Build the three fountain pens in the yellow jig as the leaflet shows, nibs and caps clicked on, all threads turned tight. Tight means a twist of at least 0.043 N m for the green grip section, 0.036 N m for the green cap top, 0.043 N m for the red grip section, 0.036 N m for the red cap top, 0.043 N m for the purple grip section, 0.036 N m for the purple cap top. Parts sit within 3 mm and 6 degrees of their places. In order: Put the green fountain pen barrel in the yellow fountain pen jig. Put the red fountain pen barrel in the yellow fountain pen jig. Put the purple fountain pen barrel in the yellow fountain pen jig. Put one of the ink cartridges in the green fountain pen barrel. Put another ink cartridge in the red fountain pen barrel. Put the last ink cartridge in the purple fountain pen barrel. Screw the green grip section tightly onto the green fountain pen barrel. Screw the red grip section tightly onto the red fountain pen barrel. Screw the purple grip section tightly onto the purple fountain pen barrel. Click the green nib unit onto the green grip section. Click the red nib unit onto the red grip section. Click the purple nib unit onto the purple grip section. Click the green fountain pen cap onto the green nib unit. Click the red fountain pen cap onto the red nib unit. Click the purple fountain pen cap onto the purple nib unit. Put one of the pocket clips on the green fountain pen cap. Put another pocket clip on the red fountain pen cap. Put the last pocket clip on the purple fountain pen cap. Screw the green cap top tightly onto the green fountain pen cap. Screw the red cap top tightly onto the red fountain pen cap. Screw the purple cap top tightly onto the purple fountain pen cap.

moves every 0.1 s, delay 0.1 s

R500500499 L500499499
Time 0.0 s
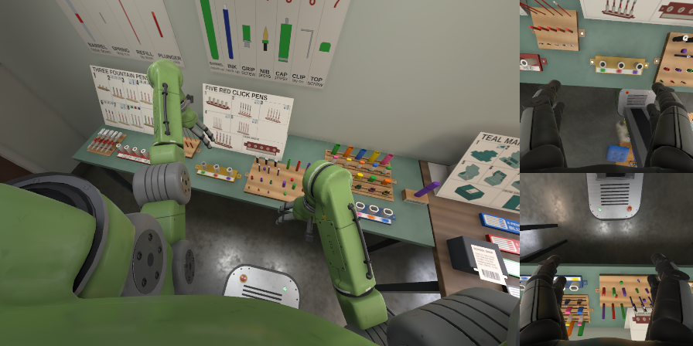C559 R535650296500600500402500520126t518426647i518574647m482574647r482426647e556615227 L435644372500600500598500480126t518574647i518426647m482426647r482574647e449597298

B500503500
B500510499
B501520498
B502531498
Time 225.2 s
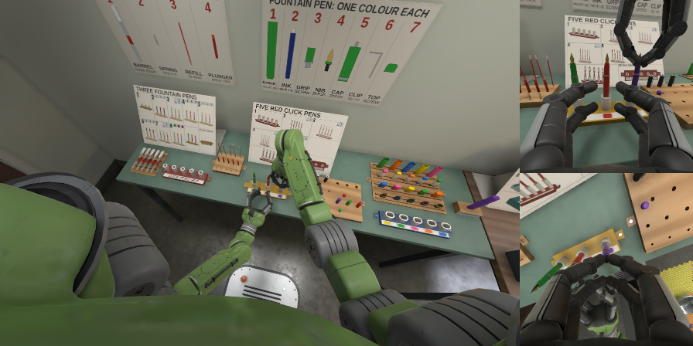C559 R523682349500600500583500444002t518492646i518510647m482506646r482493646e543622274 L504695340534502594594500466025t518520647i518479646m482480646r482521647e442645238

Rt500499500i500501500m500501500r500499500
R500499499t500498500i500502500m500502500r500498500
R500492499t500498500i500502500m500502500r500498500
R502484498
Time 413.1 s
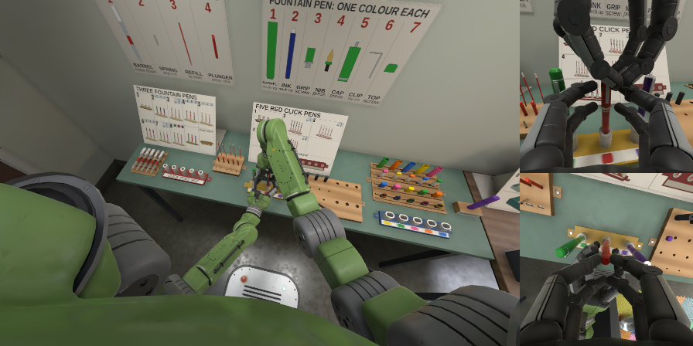C559 R510674352500600500600500502010t519487646i518513646m482507646r482495646e536620280 L509686353534502594594500466026t519521646i518479647m482479647r482521647e446646240

Rt500499500i500502500m500501500r500498500 L509498475
Rt500498500i500502500m500502500r500498500 L520499481
R501498500t500497500i500503500m500503500r500497500 L529500489
R503492500t500495500i500505500m500509500r500490500 L531500496r500501500
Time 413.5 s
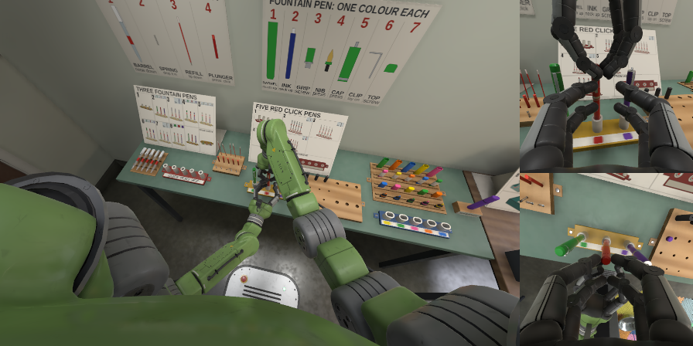C559 R510675352501600500600499502014t519484647i518515646m482509646r482492646e537620280 L514685345534502594594500466024t519520646i518480646m482480646r482520646e444645243

R507485500t499497500i500503500m500509500r500490500 L526499501
R519483499501503500500i500502500r500492500 L518499508
R533485498501506500500 L511499513
R545495498500507500500r500498500 L508499514
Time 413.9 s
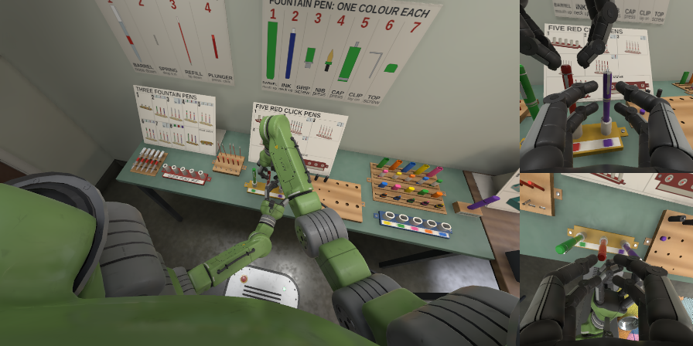C559 R515669352500600501600500500022t518481647i518518646m482518646r482483646e540619278 L524686347534501594594500466024t519520646i518480646m482480646r482521647e449647248

R552504499499507500500 L506500512
R555509499499507500500m500501500 L503500507
R555511499500508500500
R551517499500508499500 L500499499
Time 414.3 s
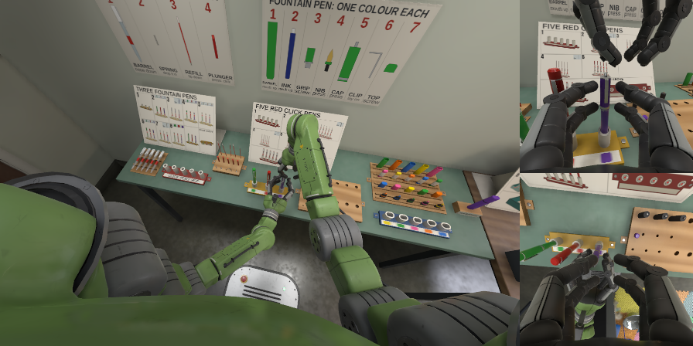C559 R534670352500600500600500490022t518481647i518519646m482518646r482481646e546620277 L525686351534502594594500466024t519520646i518480646m482480646r482521647e452647250

R546525499500508499500
R530538499
R515547499
R505549499
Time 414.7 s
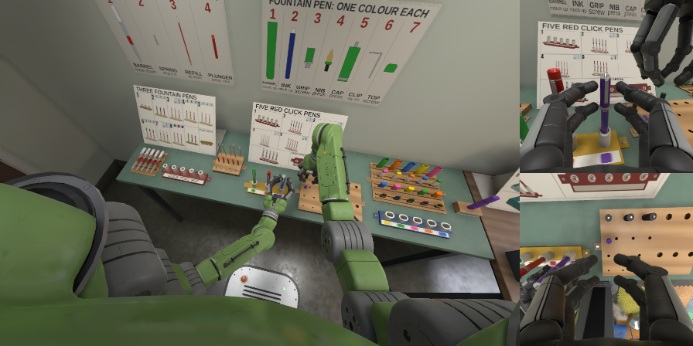C559 R553684353500600500598500480022t518481647i518519646m482519646r482481646e553626276 L525686351534502594594500466024t519520646i518480646m482480646r482521647e452647250

R500544499
R498534499
R498522500
R498512499
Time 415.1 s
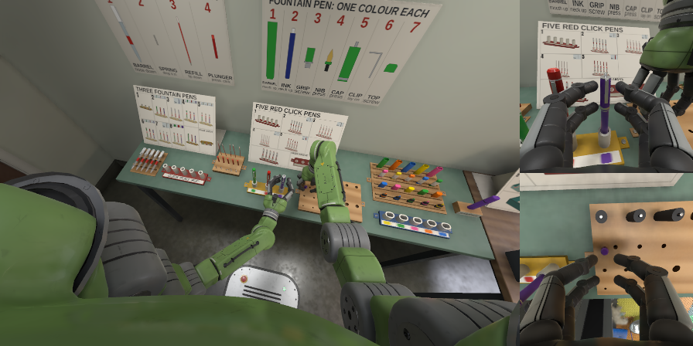C559 R554701352500600499598500480022t518481647i518519646m482519646r482481646e554629276 L525686351534502594594500466024t519520646i518480646m482480646r482521647e452647250

hold
R499500499
hold
hold
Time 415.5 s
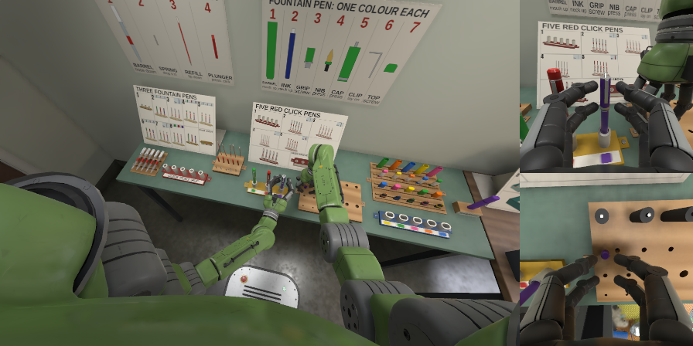C559 R554703353500600500598500480022t518481647i518519646m482519646r482481646e553630276 L525686351534502594594500466024t519520646i518480646m482480646r482521647e452647250

hold
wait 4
R499507499
R498513499t500503500i500498500m500498500r500502500
R499511499t500505500i500495500m500496500r500504500
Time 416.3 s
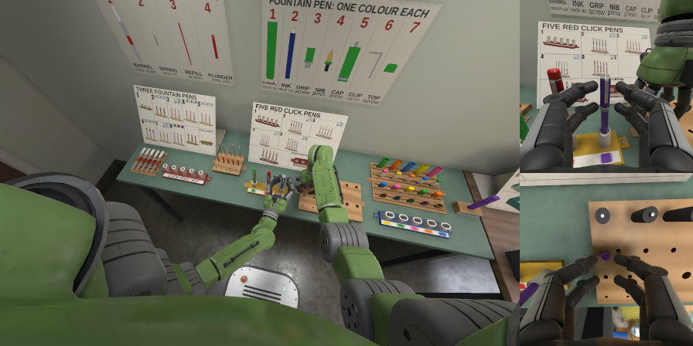C559 R554706353500600500598500480022t518481647i518519646m482519646r482481646e553630276 L525686351534502594594500466024t519520646i518480646m482480646r482521647e452647250

R500504500t500505500r500504500
Rt500505500i500495500m500496500r500504500
Rt500504500i500495500m500496500r500504500
Rt501500500i500500501m500496500r500504500
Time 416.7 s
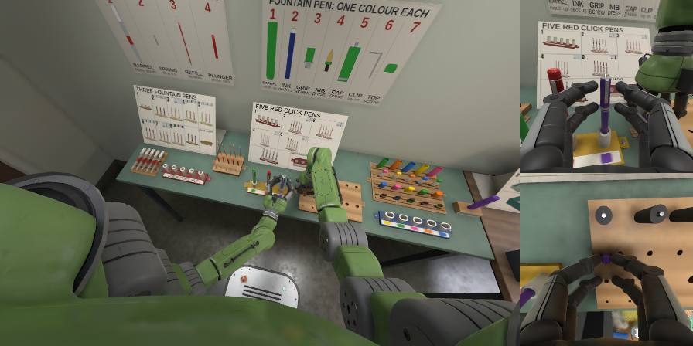C559 R554707353500600500598500480012t518486647i518514647m482515646r482486646e553630277 L525686351534502594594500466024t519520646i518480646m482480646r482521647e452647250

Rt500503498i500497498m500498499r500502499
R500499499t500506497i500492496m500495497r500506497
R500498499t500507497i500491496m500495497r500506497
R500495499t500506498
